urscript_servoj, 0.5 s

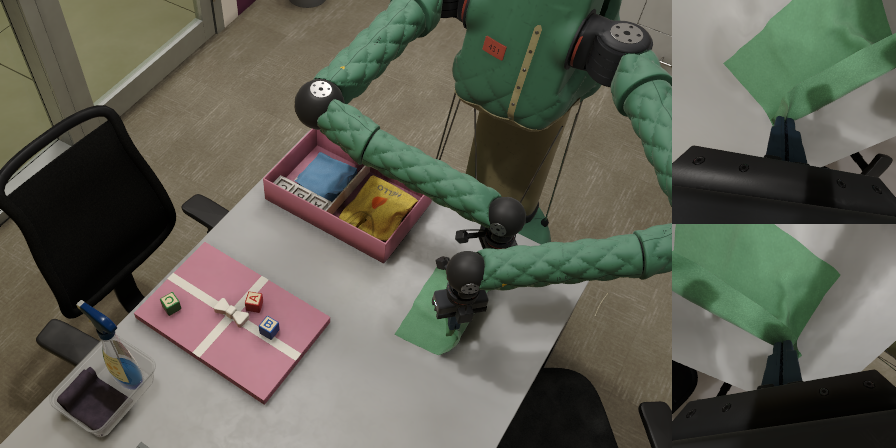R joints 88 7 -97 101 -94 83 138, 629 226 857, 0 0 -100, -70 -71 0, 2. L joints 90 46 -98 100 88 -81 -80, 804 227 857, 0 0 -100, -71 71 0, 2. Torso joints 606. Base. Camera 1670 474 2324, -51 -34 -79, -56 83 1
servoj([1.5400, 0.1269, -1.6936, 1.7551, -1.6370, 1.4499, 2.4168]) # right
rq_move(251) # right
servoj([1.5680, 0.7948, -1.7190, 1.7429, 1.5330, -1.4208, -1.4017]) # left
rq_move(251) # left
set_torso([0.606])
set_base([0.000, 0.000, 0.0000])

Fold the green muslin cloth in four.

servoj([1.5313, 0.1183, -1.6976, 1.7452, -1.6420, 1.4429, 2.4162]) # right
rq_move(255) # right
servoj([1.5616, 0.8009, -1.7218, 1.7426, 1.5236, -1.4112, -1.4072]) # left
rq_move(255) # left
set_torso([0.608])
set_base([0.000, 0.000, 0.0004])
